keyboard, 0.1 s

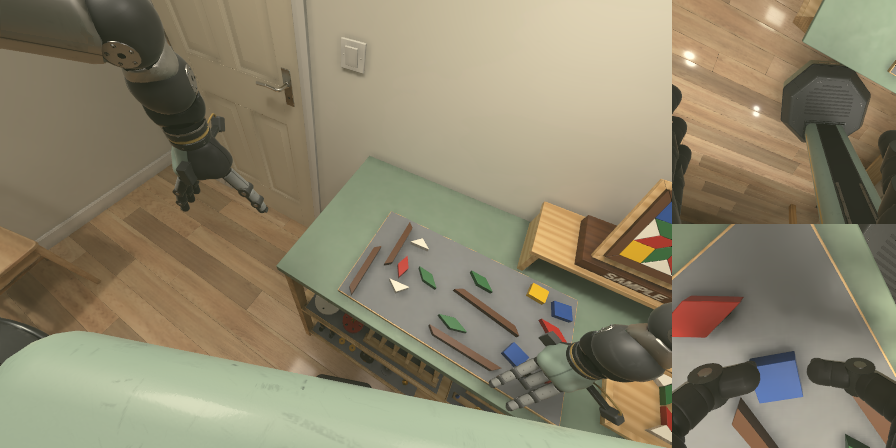R 433 676 81, 0 100 1, -90 0 -44, 28, tips 0 -24 129, 23 98 133, 0 22 131, -23 101 131. L -219 410 345, 0 100 0, 99 0 -17, 126, tips 0 76 145, 23 -74 147, 0 -74 147, -23 -74 147. Base. Camera 731, 0 82 58, 100 0 0

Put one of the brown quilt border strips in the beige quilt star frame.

R> a23 w8 q5 index 0 -1 1
